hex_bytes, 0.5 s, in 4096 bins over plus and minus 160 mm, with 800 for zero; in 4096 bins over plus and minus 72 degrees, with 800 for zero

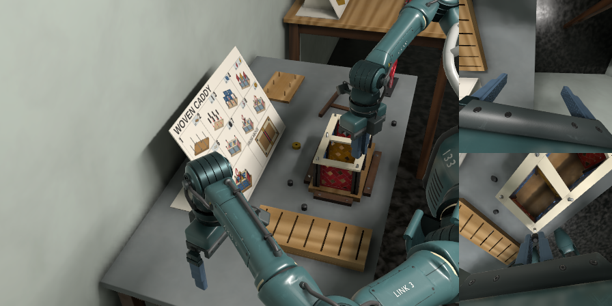R 256 799 950, 1 100 0, 79 0 62, 14. L -73 739 593, 0 100 0, -55 0 -84, 110. Base. Camera 954, -5 63 77, 100 8 0

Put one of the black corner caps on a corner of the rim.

7F9804867800800800FFF800800800800800800000800800800
